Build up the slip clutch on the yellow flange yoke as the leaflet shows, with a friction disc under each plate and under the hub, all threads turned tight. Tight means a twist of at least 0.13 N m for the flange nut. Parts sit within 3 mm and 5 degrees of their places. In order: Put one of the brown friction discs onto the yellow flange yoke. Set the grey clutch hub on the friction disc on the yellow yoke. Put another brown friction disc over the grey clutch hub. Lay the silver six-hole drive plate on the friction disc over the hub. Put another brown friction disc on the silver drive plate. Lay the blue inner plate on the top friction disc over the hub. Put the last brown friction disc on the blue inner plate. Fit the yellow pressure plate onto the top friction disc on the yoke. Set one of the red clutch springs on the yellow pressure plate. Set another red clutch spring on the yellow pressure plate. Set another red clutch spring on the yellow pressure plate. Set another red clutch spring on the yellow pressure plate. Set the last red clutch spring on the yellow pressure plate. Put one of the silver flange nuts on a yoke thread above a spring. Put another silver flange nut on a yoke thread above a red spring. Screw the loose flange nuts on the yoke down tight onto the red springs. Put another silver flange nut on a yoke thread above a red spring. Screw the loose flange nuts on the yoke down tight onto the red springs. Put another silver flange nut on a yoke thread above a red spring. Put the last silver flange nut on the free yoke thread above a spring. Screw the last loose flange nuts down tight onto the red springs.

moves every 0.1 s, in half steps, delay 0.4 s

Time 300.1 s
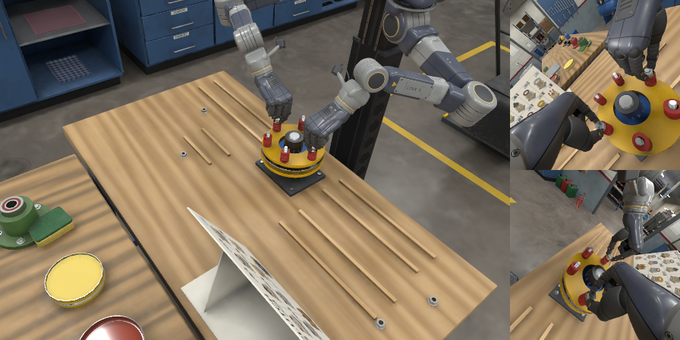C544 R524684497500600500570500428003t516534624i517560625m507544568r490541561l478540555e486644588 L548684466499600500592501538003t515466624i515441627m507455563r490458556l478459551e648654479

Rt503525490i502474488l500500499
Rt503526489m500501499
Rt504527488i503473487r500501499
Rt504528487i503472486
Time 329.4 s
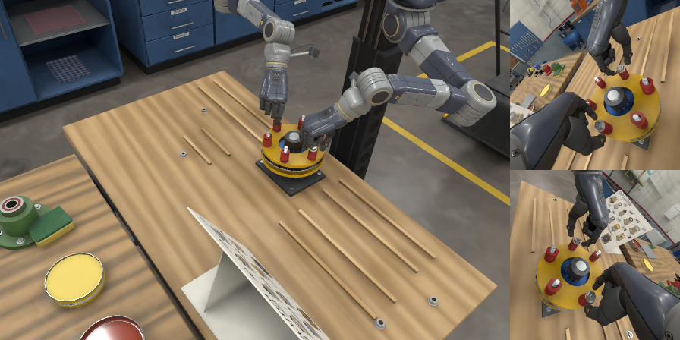C544 R524684497500600500494500400017t515524624i515569625m506543574r490540566l479539560e484634591 L548684466500600500600500495017t515476624i515431625m507457574r490460566l478461559e647653478

Lt500496500i500504500
Lt500495500i500505500
Li500505500
Lt500496500i501505500
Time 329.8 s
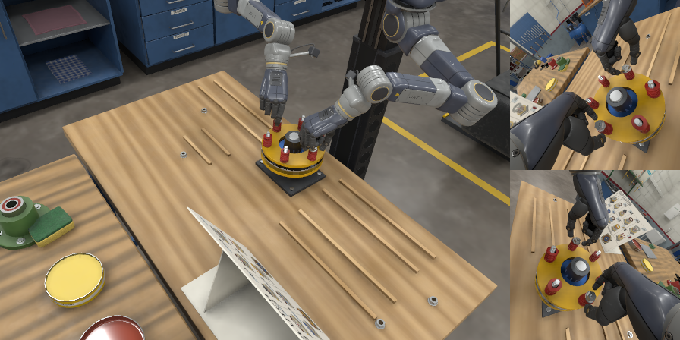C544 R524684497500600500494500400017t515524624i515569625m506543574r490540566l479539560e484634591 L548685466500600500600500504017t515476624i515431625m507457574r490460566l478461559e647653478

Lt500496500i501505500
Lt500496500i501505500
Lt500496500i499500500
Lt500493498i501508497
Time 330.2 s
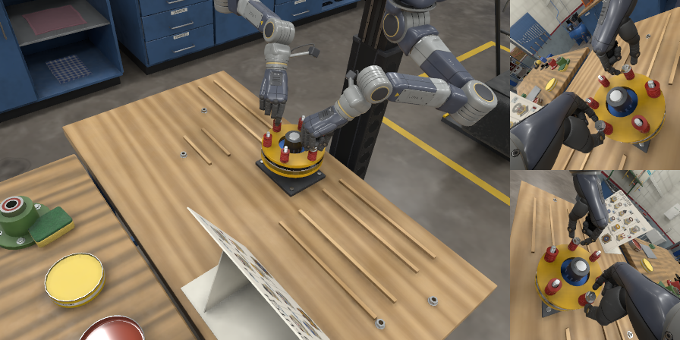C544 R524684497500600500494500400017t515524624i515569625m506543574r490540566l479539560e484634591 L548685466500600500600500504010t515471624i515436625m507457574r490460566l478461559e647653478

Li501509497m500500499r500500499l501500499
Lt501492498i502510498m500500498r500500498l501500498
Li502511497m500500497r500500497
Lt501490497i502511497m500500497r500500497l500500498
Lt501489496i502512496m500500497r500500497l500500498
Lt501487496i502514496m500500497
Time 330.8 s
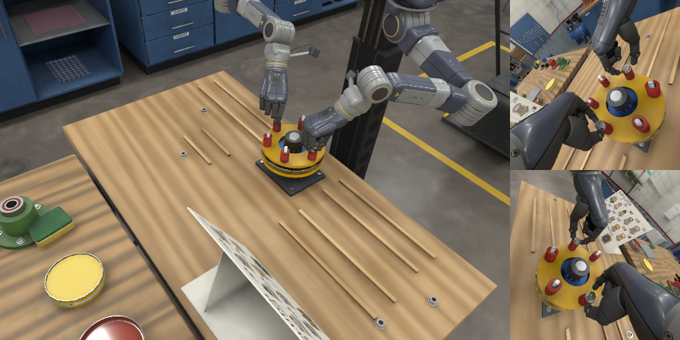C544 R524684497500600500494500400017t515524624i515569625m506543574r490540566l479539560e484634591 L548685466500600500600500504005t515467624i515439625m507456573r490460565l479461559e647653478

Lt501486496i502515495m500500497r500499498l500499498
Li502516494m500500497r500499498
Lt501484495i503517494l500499498
Lt501483494i503518493r500499498
Lt501482494
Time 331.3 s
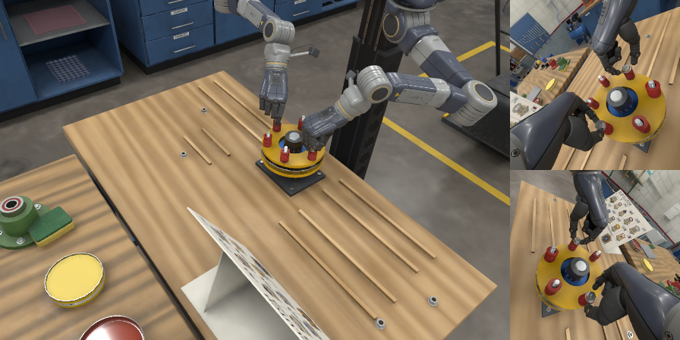C544 R524684497500600500494500400017t515524624i515569625m506543574r490540566l479539560e484634591 L548684466500600500600500504004t516467624i516440626m507456569r490460561l479461556e647653478

Lt502481493i504520492
Lt502480493i504521492
Lt502479492i503522491m500500501r500500501
L502500506500500500500t501478491i501523490
Lt502477491
Lt502476491i501525489
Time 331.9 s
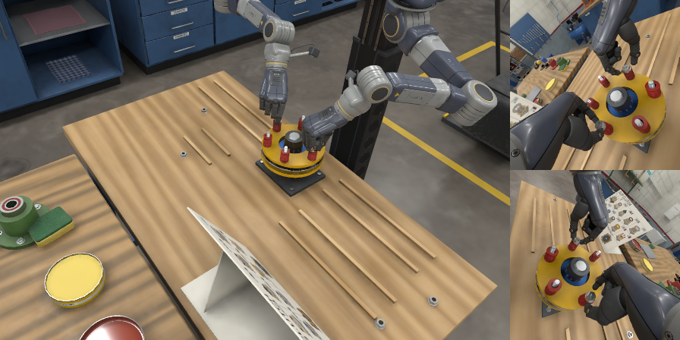C544 R524684497500600500494500400017t515524624i515569625m506543574r490540566l479539560e484634591 L548684466500600500600500504004t515467624i516440626m507456566r490458559l478459553e647653478

L500500502t504475489i492521489m500500499r499500499
Lt508474489i495522488
Lt506475489i501524487
hold
